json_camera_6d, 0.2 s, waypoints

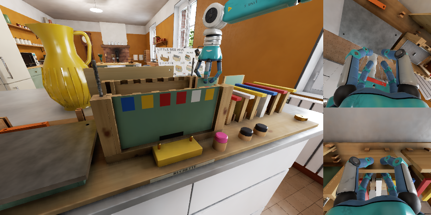R 188 -116 488, 0 91 41, 90 18 -40, 25, tips 0 -19 122, 18 0 122, 0 19 122, -19 0 122. L -258 -118 139, -1 91 41, -7 -41 91, 30, tips 0 22 123, 22 0 123, 0 -22 123, -22 0 123. Base. Head -17 24. Camera 209, 0 -91 -41
{"right": {"position": [0.188, -0.116, 0.488], "rotation": [0.438, -0.370, 0.819, 0.899, 0.179, -0.400], "gripper": 0.025, "thumb": [0.000, -0.019, 0.122], "index": [0.018, 0.000, 0.122], "middle": [0.000, 0.019, 0.122], "ring": [-0.019, 0.000, 0.122]}, "left": {"position": [-0.258, -0.118, 0.139], "rotation": [-0.997, 0.025, -0.071, -0.075, -0.414, 0.907], "gripper": 0.030, "thumb": [0.000, 0.022, 0.123], "index": [0.022, 0.000, 0.123], "middle": [0.000, -0.022, 0.123], "ring": [-0.022, 0.000, 0.123]}, "base": [0.000, 0.000, 0.000], "head": [-0.300, 0.419]}

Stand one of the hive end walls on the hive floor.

{"right": {"position": [0.188, -0.114, 0.489], "rotation": [0.438, -0.370, 0.819, 0.899, 0.179, -0.400], "gripper": 0.030, "thumb": [0.000, -0.022, 0.123], "index": [0.022, 0.000, 0.123], "middle": [0.000, 0.022, 0.123], "ring": [-0.023, 0.000, 0.124]}, "left": {"position": [-0.259, -0.118, 0.139], "rotation": [-0.997, 0.025, -0.071, -0.075, -0.414, 0.907], "gripper": 0.030, "thumb": [0.000, 0.022, 0.123], "index": [0.022, 0.000, 0.123], "middle": [0.000, -0.022, 0.123], "ring": [-0.022, 0.000, 0.123]}, "base": [0.000, 0.000, 0.001], "head": [-0.298, 0.419]}
